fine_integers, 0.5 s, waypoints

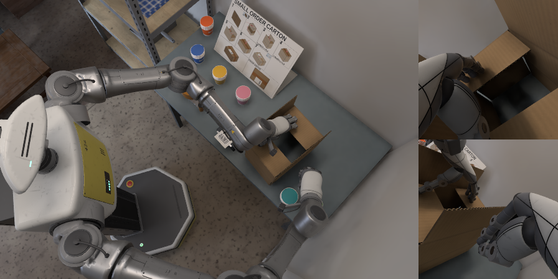R 770 -177 276, 15 22 -96, 50 82 26, 0, tips 18 45 133, 25 55 136, 6 54 135, -11 56 132. L 761 23 198, 1 0 -100, -95 -31 -1, 104, tips 6 32 123, 25 -129 125, 6 -131 123, -12 -128 122. Base. Camera 459 -309 1374, 2 32 -95, 96 -27 -7
76982,-17708,27624,8182,29228,3893,0,1768,4476,13313,2521,5545,13583,580,5353,13525,-1108,5551,13166,76075,2313,19802,-25358,18406,-173,10370,617,3178,12276,2504,-12854,12477,610,-13114,12343,-1161,-12808,12169,0,0,0

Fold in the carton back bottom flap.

80726,-13676,28875,7213,29883,3190,57,1775,4556,13276,2520,5371,13512,623,5335,13466,-1107,5556,13165,76075,2241,18962,-25734,18150,100,10370,586,4250,10812,2500,-13883,11560,628,-14275,11184,-1164,-13928,11204,-8,-7,-2
